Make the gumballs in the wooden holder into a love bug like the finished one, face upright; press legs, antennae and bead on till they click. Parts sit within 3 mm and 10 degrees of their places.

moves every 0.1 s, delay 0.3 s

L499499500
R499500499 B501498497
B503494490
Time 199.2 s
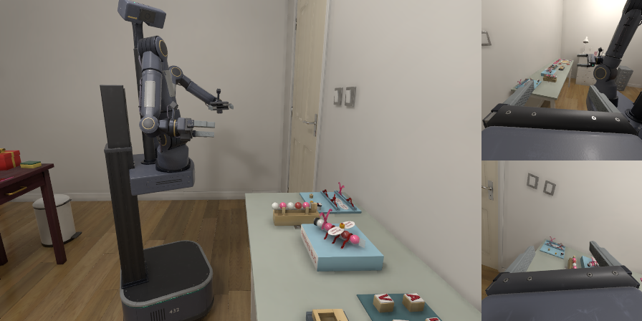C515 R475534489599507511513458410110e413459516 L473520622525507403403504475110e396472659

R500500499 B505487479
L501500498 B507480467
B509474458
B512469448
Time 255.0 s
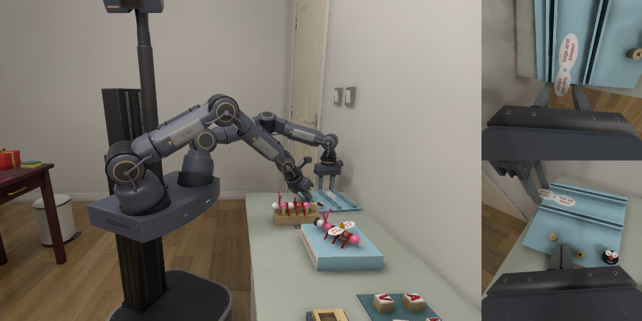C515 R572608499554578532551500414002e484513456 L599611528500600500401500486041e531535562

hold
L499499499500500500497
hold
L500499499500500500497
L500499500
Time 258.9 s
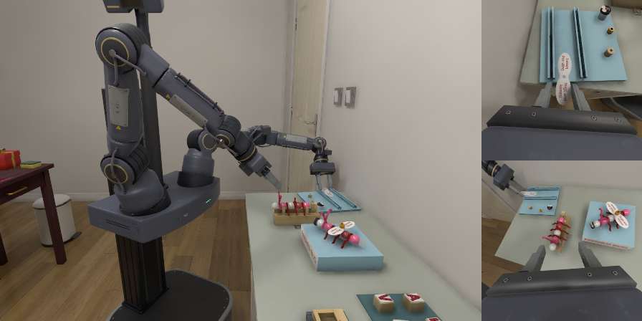C515 R521568434562573529534509406073e423475402 L599610527502579438400499496035e522553580

R469494459503504499503 L499499500500500500497
R478497471502503500500
R484498479
R490498488500501500500
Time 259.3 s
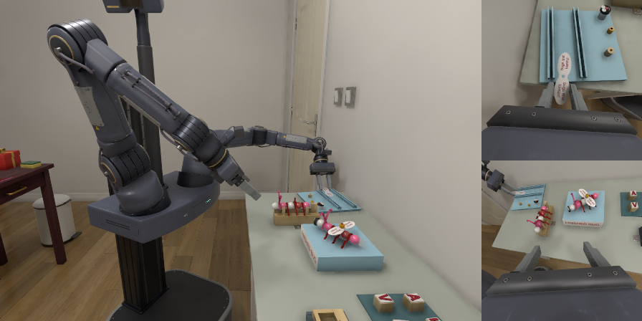C515 R504565412565571528526513404089e405474404 L599610528502579438400500496029e522554580

R495499494
hold
hold
hold
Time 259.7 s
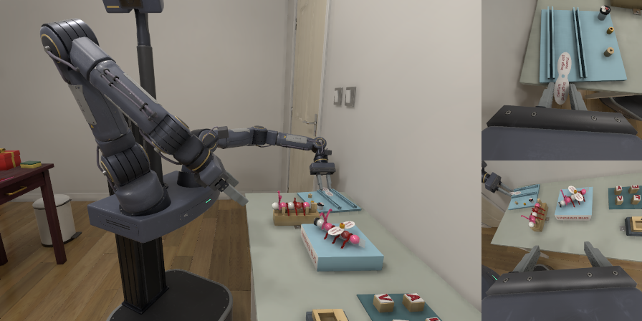C515 R499564405566570527524515404089e402473406 L599610528502579438400499496029e522554580

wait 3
R499500500
hold
hold
L499490500
L498479499
L495466494
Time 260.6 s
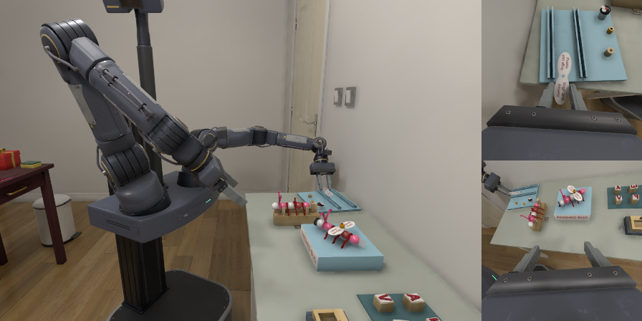C515 R499565405566570527524515404089e402473406 L599610528502579438400499496029e522554580

L489460488
L482461477
L475470468501499500500
L470480462
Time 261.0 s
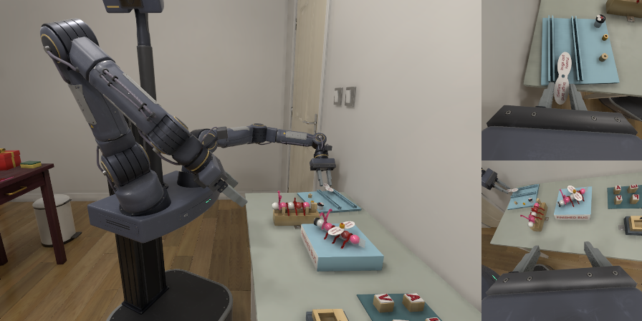C515 R499565405566570527524515404089e402473406 L598601526502579438400499496029e520547581

L468488460
L468492459
L467492458500500500500
L468492459
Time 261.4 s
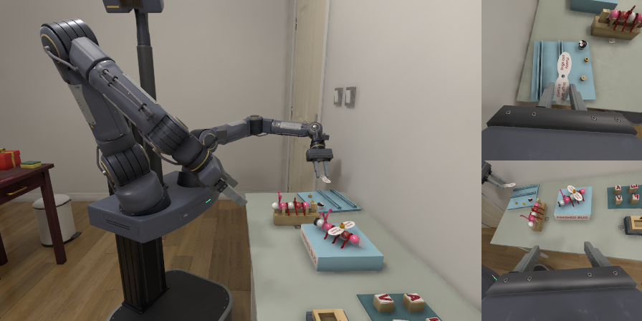C515 R499565404566570527524515404089e402473406 L587590513503579439400500495029e516538584

L468492459500499499500
L467492458
L468492460
L468493459
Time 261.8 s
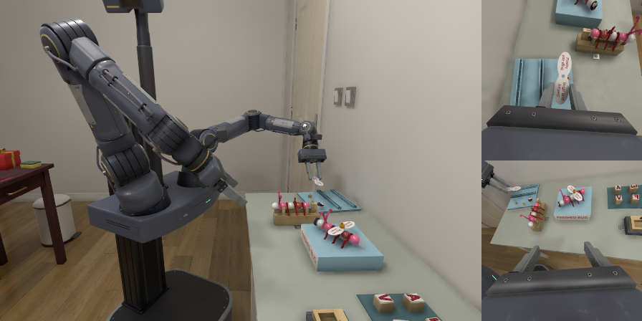C515 R499565404566570527524515404089e402473406 L574587495503580440400500495029e515531583

L467493458
L468492459501499500500
L470493463
L474495468
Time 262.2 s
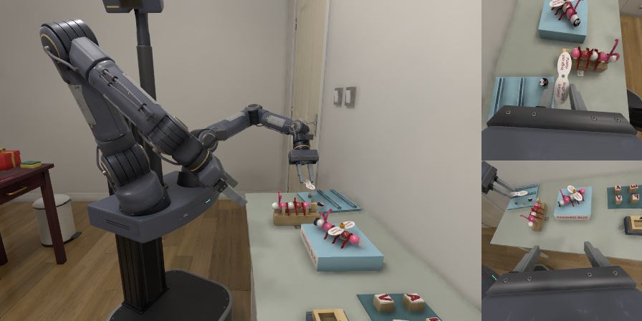C515 R499565404566570527524515404089e402473406 L560584478504580440400500494029e517523577

L481499477
L490505488
L496511496
L499510500
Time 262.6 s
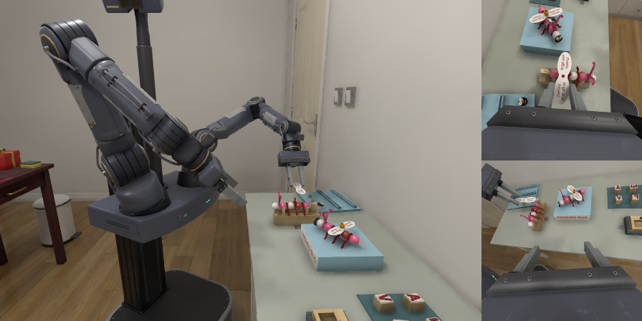C515 R499565404566570527524515404089e402473406 L550582464505580441400501493029e520517570

L499506500
hold
hold
hold
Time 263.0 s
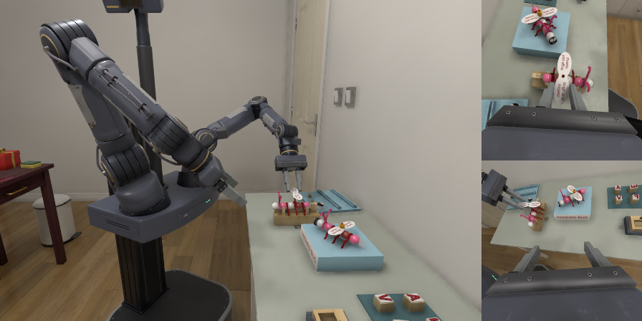C515 R499565404566570527524515404089e402473406 L547586461504580440400500493029e521517567

hold
hold
L500500501
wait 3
L499500500
L498502499
L498504498
L498505499
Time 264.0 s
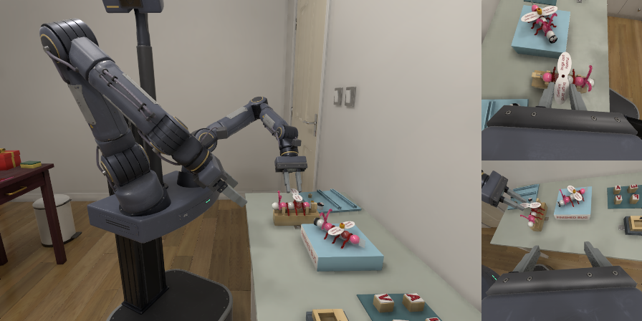C515 R499565404566570527524515404089e402473406 L547586461505580440400500493029e522517567

L499505500
L499505500499501500500
L499505500
L499505500500500500500
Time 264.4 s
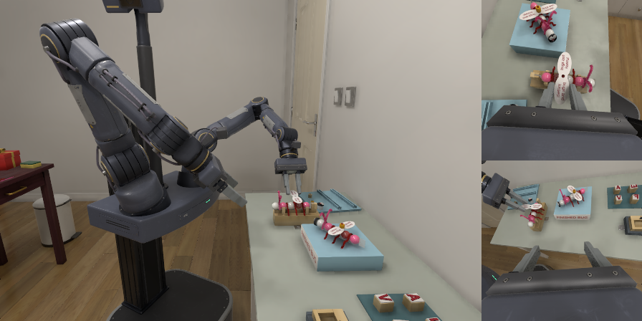C515 R499565404566570527524515404089e402473406 L547589460505580440400500493029e522518567

L499505500
L499505500
L499504500
hold
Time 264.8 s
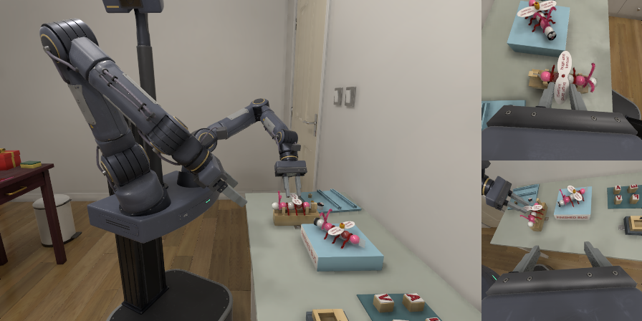C515 R499565404566570527524515404089e402473406 L547591460504580440400500494029e523519567

hold
L499499501500500500508
hold
hold
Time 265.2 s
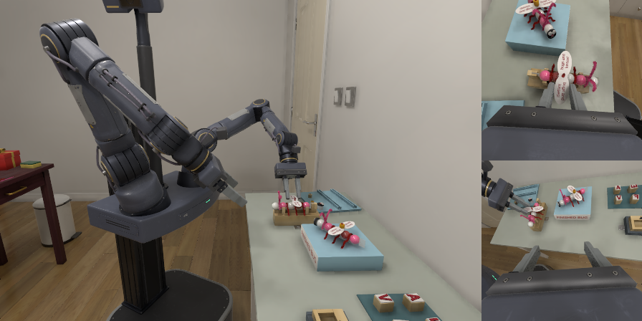C515 R499565404566570527524515404089e402473406 L547592460504580440400500494029e524520566

hold
hold
hold
hold
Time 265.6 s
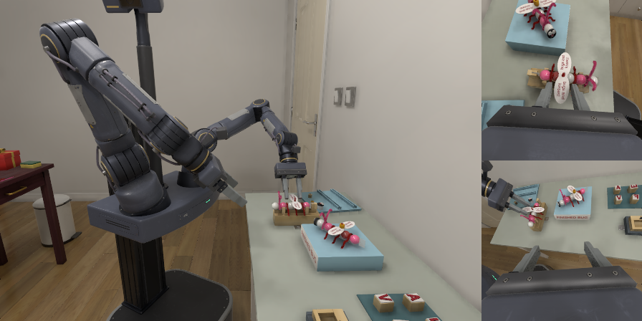C515 R499565404566570527524515404089e402473406 L547592460504580440400500494037e523520567

hold
hold
L500489501500499500500
L501480503500498500497
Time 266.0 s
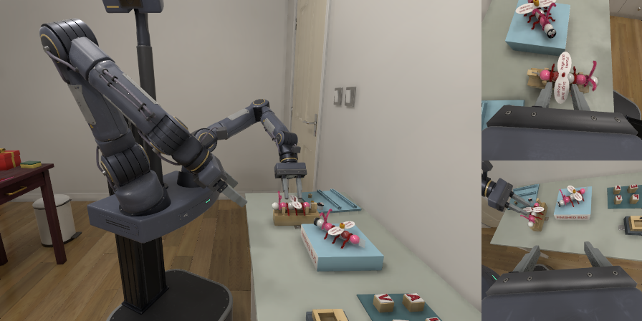C515 R499565404566570527524515404089e402473406 L547592460504580440400500494037e523520567

L507480509500491500500
L515488517499484500500
L522497526499477500500
L525503531499473499500
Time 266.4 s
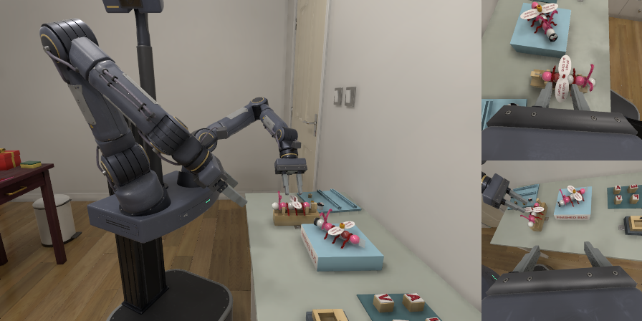C515 R499565404566570527524515404089e402473406 L548586462507580440401500488037e521516568

L526506533500471499495
L526506534500470499492
L526505533500471499500e484466474
L525504533499472500500
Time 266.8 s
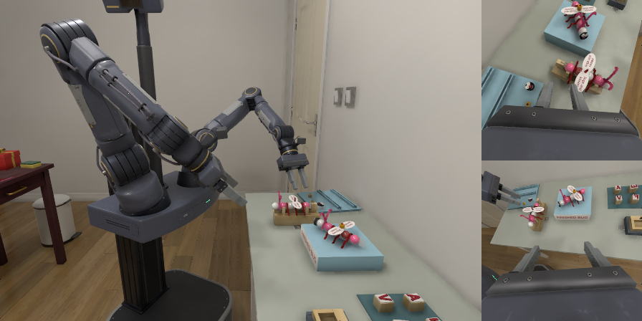C515 R499565404566570527524515404089e402473406 L559587474529579446412500453029e512502567

L520506528499476500500
L515509522499481500500
L509514513500489500500
L504518506500495500500
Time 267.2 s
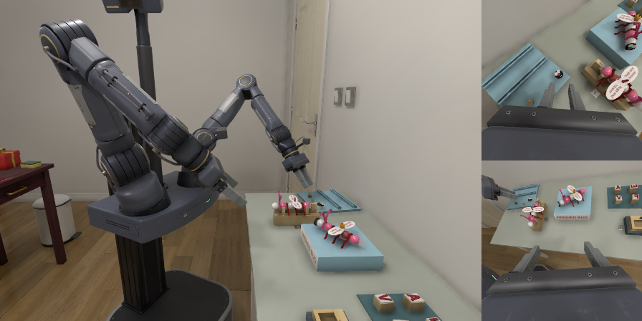C515 R499565404566570527524515404089e402473406 L569590487548579460436500423026e507491557

L500515501
L499508500
L499503500
hold
